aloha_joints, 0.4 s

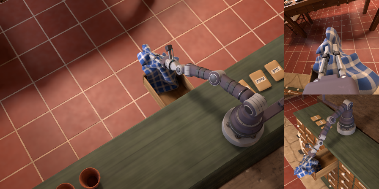R joints -4 100 36 34 4 -16 143, 498 117 885, 87 18 -45, 21 -98 0, 6. Camera -270 624 2452, 37 -20 -91, -54 -84 -3
[-0.062, 1.750, 0.628, 0.595, 0.069, -0.279, 2.495, 0.06]

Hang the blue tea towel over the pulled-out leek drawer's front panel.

[-0.069, 1.759, 0.629, 0.574, 0.069, -0.270, 2.495, 0.50]
